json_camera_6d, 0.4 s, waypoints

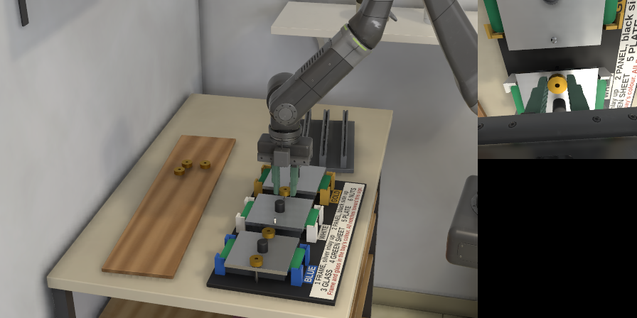R 101 65 1737, 3 89 46, 97 9 -23, 26. Base. Camera 948, -2 -88 -47
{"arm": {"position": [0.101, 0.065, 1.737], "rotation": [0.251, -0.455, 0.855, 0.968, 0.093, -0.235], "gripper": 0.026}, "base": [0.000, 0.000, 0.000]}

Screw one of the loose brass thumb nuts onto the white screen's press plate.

{"arm": {"position": [0.101, 0.072, 1.741], "rotation": [0.431, -0.431, 0.793, 0.902, 0.186, -0.389], "gripper": 0.001}, "base": [0.000, 0.000, 0.000]}
